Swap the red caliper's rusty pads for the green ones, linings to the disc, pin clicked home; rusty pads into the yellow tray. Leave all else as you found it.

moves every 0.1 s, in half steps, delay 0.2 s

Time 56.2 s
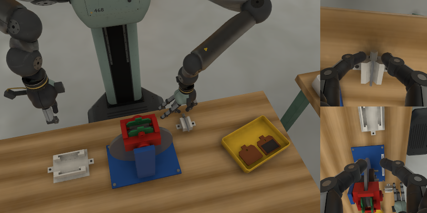C555 R418681370500600500478500597018t500481645i523601631m500517647r477603629e362592420 L525759429500600501597500523022t500521645i523398629m500481646r477399631e580648460

L500522497e493506490
L501514502e495504494
hold
hold
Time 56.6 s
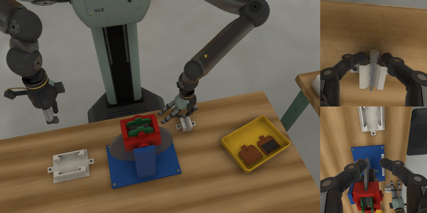C555 R419681370500600500478500597018t500481645i523601631m500517647r477603629e362592420 L526764427500600500597500522022t500521645i523398629m500481646r477399631e578650458

hold
Lt500498500m500501500r500498498
Lt500495500m500504500
Lt500495500
Lt500495500m500504500
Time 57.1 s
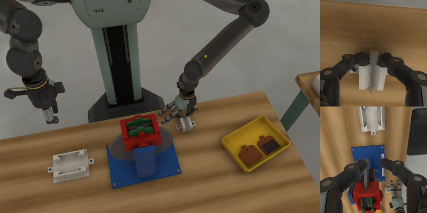C555 R418681370500600500478500597018t500481645i523601631m500517647r477603629e362592420 L526764427500600500597500522020t500520645i523398629m500482646r477399631e578650458

Lt500495500m500504500
Lt500497500m500504500
Lt500499500m500501500
Lt500489495i500502502m500516493r500499499
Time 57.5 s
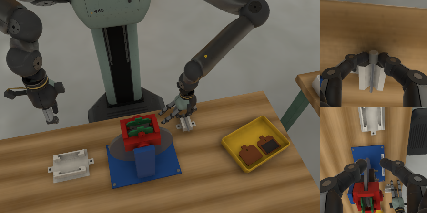C555 R419681370500600500478500597018t500481645i523601631m500517647r477603629e362592420 L526764427500600500597500522012t500515645i523398629m500486647r477400631e579650458

Lt500479489i500505504m500530483r500502502
Lt500472484i500506505m500539474r500505504
L498494501i500506505r500507505
L498476501i500506505r500507505
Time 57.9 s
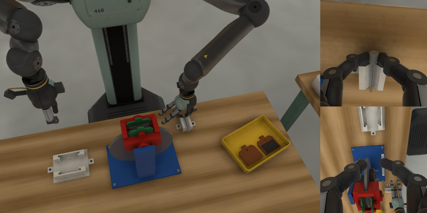C555 R418681370500600500478500597018t500481645i523601631m500517647r477603629e362592420 L526764427500600500597500522008t500513644i523401632m500488646r477401633e579650458

L497452502i500507505r500507505
L491430501i500507504r500507504
L483416500503500500500i500507504r500506504
L464414494i500507504r500505503e482452479
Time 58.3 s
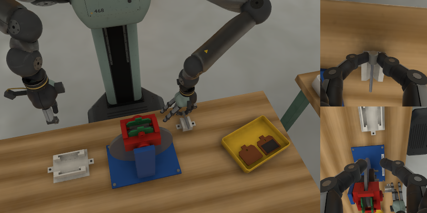C555 R419681370500600500478500597018t500481645i523601631m500517647r477603629e362592420 L525757427500600500598500522007t500512644i523408638m500488645r477410639e579648459

L446418490i500507504r500505503e473450466
L436422487i500507504r500503501e462454458
L433424487i500507503e457452457
L433426487r500502501e448434459
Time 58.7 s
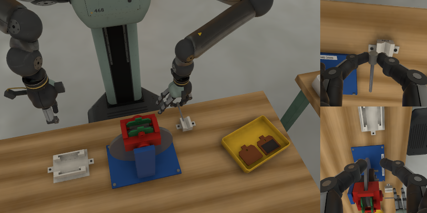C555 R419681370500600500478500597018t500481645i523601631m500517647r477603629e362592420 L517739425500600500597500522007t500512644i523417642m500488645r477416643e577637456

L433424487r500504502e444428464
L433424487e440422472
L435428485e442432478
L437434484e449450480
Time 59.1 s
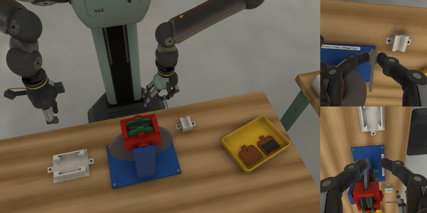C555 R418681370500600500478500597018t500481645i523601631m500517647r477603629e362592420 L502722421500600500597500522007t500512644i523423645m500488645r477420644e566624447

L437440481e450464479
L442450478e450472479
L447460474e447466484
L450470469e445462488
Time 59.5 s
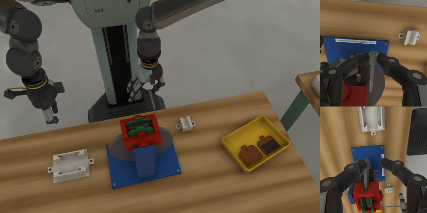C555 R418681370500600500478500597018t500481645i523601631m500517647r477603629e362592420 L488708417500600501597499522007t500512644i523423645m500488645r477421645e553611443

L454478467e448476486
L462486471e459492485
L468490476498500501500e466498487
L483494487
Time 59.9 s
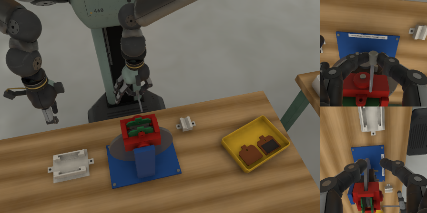C555 R418681370500600500478500597018t500481645i523601631m500517647r477603629e362592420 L477703409501600501597499522007t500512644i523423645m500488645r477421645e541604439

hold
hold
L502498503
hold
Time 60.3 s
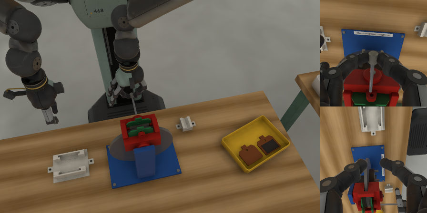C555 R418681370500600500478500597018t500481645i523601631m500517647r477603629e362592420 L474702407500600500597500523007t500512644i523423645m500488645r477421645e537604438

hold
L502500503
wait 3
L505498496
L509498489497502500500
L508500484
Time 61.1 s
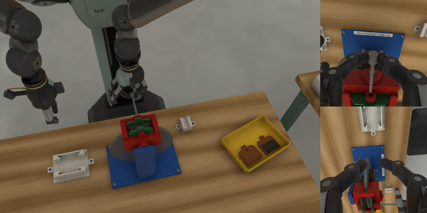C555 R418681370500600500478500597018t500481645i523601631m500517647r477603629e362592420 L474702407500600500597500523007t500512644i523423645m500488645r477421645e537604438

L505500484499500498500
L506498481
L507498475
L509498471
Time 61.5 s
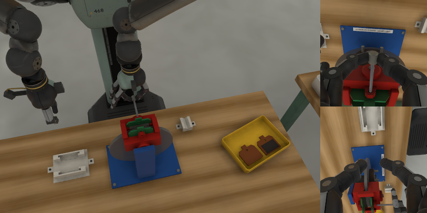C555 R418681370500600500478500597018t500481645i523601631m500517647r477603629e362592420 L476702403501600499598499522007t500512644i523423645m500488645r477421645e537604438

L510498470
L509498469
L509500471
L511496467
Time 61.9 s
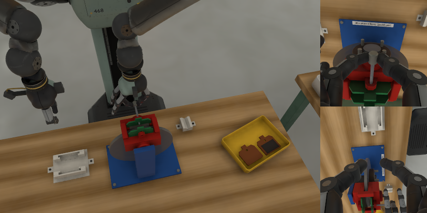C555 R418681370500600500478500597018t500481645i523601631m500517647r477603629e362592420 L477702397501600499598499522007t500512644i523423645m500488645r477421645e535605437

L511494467
L510496466
L509496469e489496498
L509494471
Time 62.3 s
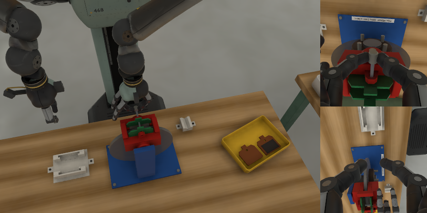C555 R418681371500600500478500597018t500481645i523601631m500517647r477603629e362592420 L478703392501600500598499522007t500512644i523423645m500488646r477421645e533606435

L508494474
L508494474
L508494477
L507494483
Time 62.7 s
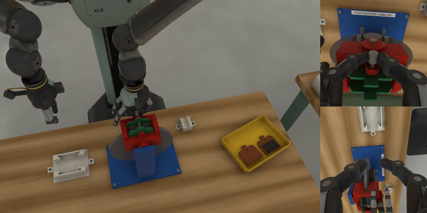C555 R418681370500600500478500597018t500481645i523601631m500517647r477603629e363592420 L479703387501600500598499522007t500512644i523423645m500488646r477421645e531606435

L505494489
L502494499
L500494507
L500494510
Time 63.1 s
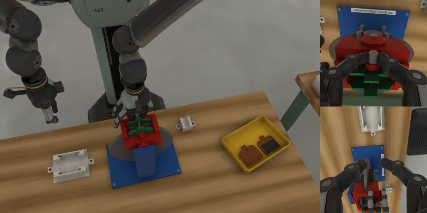C555 R418681371500600500478500597018t500481645i523601631m500517647r477603629e363592420 L480703385501600500598499522007t500512644i523423645m500488646r477421645e530606434

hold
hold
L500496507
hold
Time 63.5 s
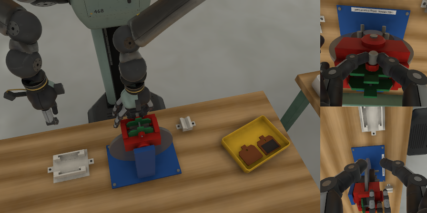C555 R418681370500600501478499597018t500481645i523601631m500517647r477603629e362592420 L480703385501600499598499522007t500512644i523423645m500488646r477421645e531606435

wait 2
Lt500477488m500534480r500501500
Lt500490496m500515494
Lt500501500m500501500r500499500
Lm500499500r500499500
hold
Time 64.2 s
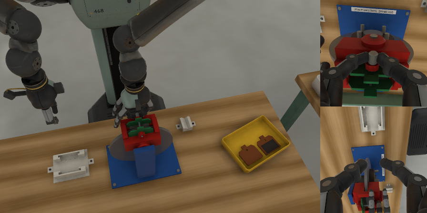C555 R418681370500600500478500597018t500481645i523601631m500517647r477603629e362592420 L480703385501600499598499522007t500513644i523423645m500488646r477422645e532606435

L501498504t500500499m500500499
Lt500502499i500498499m500499499r500499499
L501500502t500503499m500498499
Lt500504500
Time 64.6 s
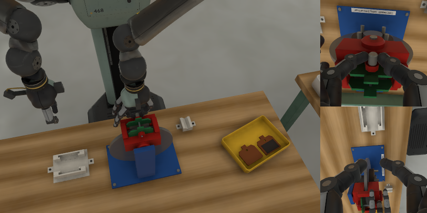C555 R418681370500600500478500597018t500481645i523601631m500517647r477603629e362592420 L480702386501600499598499522013t500515644i523422645m500485646r477421645e532606435

Lt500502500i500496499m500499500r500496498
L502496503t500502501i500489494m500499501r500488493
L500482510i500486492r500484490
L495466521i500487491r500484490
L494454536i500489492r500488491
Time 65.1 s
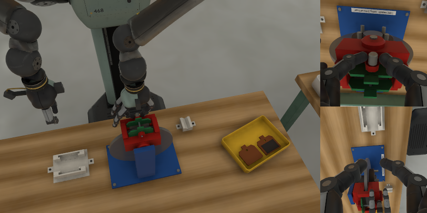C555 R418681370500600500478500597018t500481645i523601631m500517647r477603629e362592420 L480702386501600499598499522017t500518644i523417643m500483646r477417642e532606435

L491448549t500501500i500491494r500493494
L487446561i500495496r500496496e506452533
L486446569i500496497m500499500e507446540
L488452568r500498499e507460534
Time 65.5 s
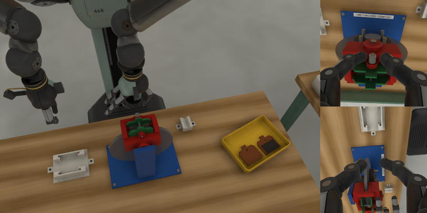C555 R418681370500600500478500597018t500481645i523601631m500517647r477603629e362592420 L478693393501600499598499522019t500519644i523402633m500483646r477400631e534601439

L489458560e510474525
L491466546i500499499e507482517
L493476532
L497488520
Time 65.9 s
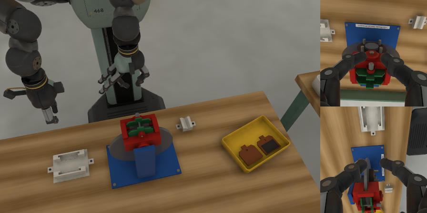C555 R418681370500600500478500597018t500481645i523601631m500517647r477603629e362592420 L475683406501600498598499522020t500520644i523398629m500482647r477397629e536591446

hold
hold
hold
hold
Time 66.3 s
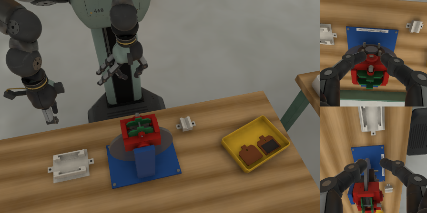C555 R418681370500600500478500597018t500481645i523601631m500517647r477603629e362592420 L474680411501600499598499522020t500520644i523397629m500482647r477397629e537589448

hold
hold
hold
hold
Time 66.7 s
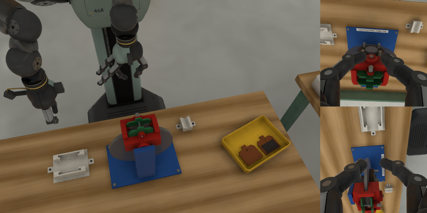C555 R418681370500600500478500597018t500481645i523601631m500517647r477603629e362592420 L474680411501600499598499522020t500520644i523397629m500482647r477397629e537589448

hold
hold
hold
hold
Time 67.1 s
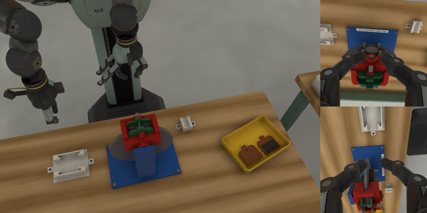C555 R418681370500600500478500597018t500481645i523601631m500517647r477603629e362592420 L474680411501600499598499522020t500520644i523397629m500482647r477397629e537589448

done
